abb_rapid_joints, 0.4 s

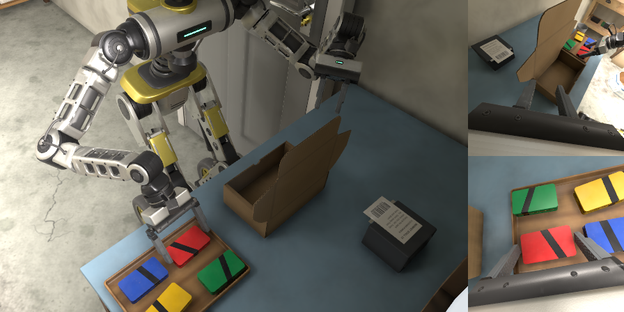R joints 29 54 -23 106 -130 75 20, 523 -330 27, 56 7 -82, 13 -99 0, 107. L joints 54 22 -14 102 66 -99 -14, 523 111 217, 40 -65 -65, -85 -53 0, 40. Torso joints 295. Base. Camera 979 -585 889, -51 44 -74, 63 77 2
T_ROB_R: MoveAbsJ [28.7,54.4,-22.8,106.4,-129.5,75.1,20.4], vmax, fine, tool0;
T_ROB_R: g_MoveTo 107.0;
T_ROB_L: MoveAbsJ [54.1,21.6,-14.5,102.3,66.5,-98.6,-13.8], vmax, fine, tool0;
T_ROB_L: g_MoveTo 40.0;
Set_torso [295.2];
Set_base [0.0,0.0,0.0];

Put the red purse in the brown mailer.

T_ROB_R: MoveAbsJ [28.9,53.8,-23.3,105.3,-130.1,74.5,19.9], vmax, fine, tool0;
T_ROB_R: g_MoveTo 86.0;
Set_base [-0.2,0.0,0.0];
